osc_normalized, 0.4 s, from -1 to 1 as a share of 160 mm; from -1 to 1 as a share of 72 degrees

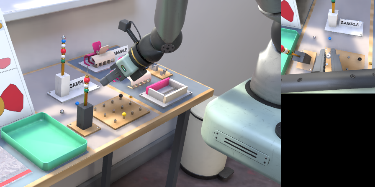R 440 184 115, 65 18 -73, 27 -96 0, 11. Camera -262 952 647, 53 -70 -48, -75 -65 11

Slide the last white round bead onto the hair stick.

[-0.027, 0.187, 0.366, 0.004, -0.004, 0.235, 0.85]
